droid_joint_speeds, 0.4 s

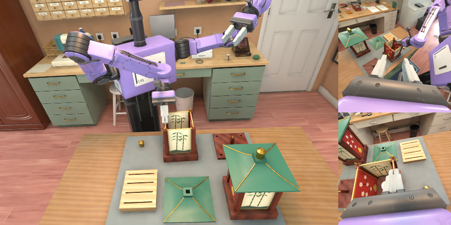R joints 139 19 56 124 49 99 96, 463 -114 186, 67 -37 -64, -49 -87 0, 2. L joints 100 67 122 93 105 106 -68, 439 229 433, 14 -82 -55, -99 -17 0, 44. Torso joints 740. Base. Camera 1050 -403 733, -70 37 -61, 51 86 -7

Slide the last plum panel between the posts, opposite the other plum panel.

[0.00, -0.01, 0.00, 0.00, -0.01, 0.00, 0.01, 0.69, -0.11, 0.09, -0.01, 0.15, 0.02, -0.25, 0.15, 0.53, 0.000, 0.000, 0.000, 0.000]
